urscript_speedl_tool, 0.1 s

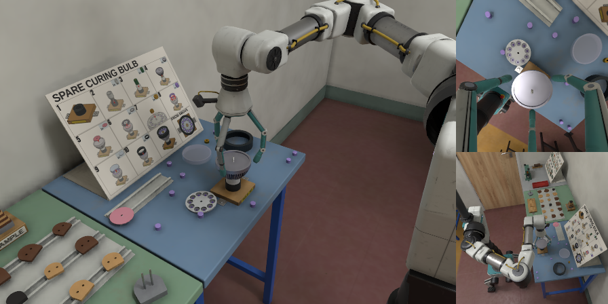R 15 540 740, 0 100 0, 43 0 90, 101, tips 0 -57 199, 49 29 199, -49 29 199. Base. Camera 644, 0 57 82, 100 0 0

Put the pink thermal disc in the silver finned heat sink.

speedl(in_tool([0.005, -0.006, -0.075, 0.00, 0.00, 0.00]), a=5)
rq_move(126)
set_thumb([0.000, 0.061, 0.000])
set_index([-0.052, -0.031, 0.000])
set_middle([0.052, -0.030, 0.000])
set_base([0.000, 0.000, 0.00])
